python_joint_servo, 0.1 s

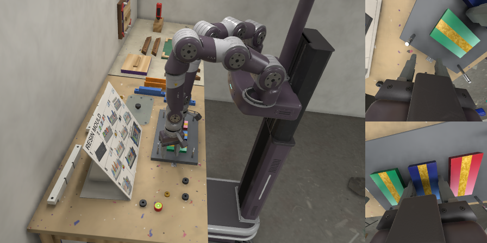R joints -43 75 -1 94 -2 11 45, 356 86 33, 0 -1 -100, 0 -100 1, 55. L joints 10 65 5 114 -3 -4 -74, 378 247 59, 0 0 -100, -91 -41 0, 48. Torso joints 864. Base. Camera 373 1103 922, -3 -78 -62, -99 -5 11
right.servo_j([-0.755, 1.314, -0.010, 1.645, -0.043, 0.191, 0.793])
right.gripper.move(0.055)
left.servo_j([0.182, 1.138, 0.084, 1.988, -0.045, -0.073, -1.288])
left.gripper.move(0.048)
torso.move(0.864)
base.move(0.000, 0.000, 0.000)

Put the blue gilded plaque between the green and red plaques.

right.servo_j([-0.755, 1.314, -0.011, 1.645, -0.041, 0.191, 0.791])
right.gripper.move(0.068)
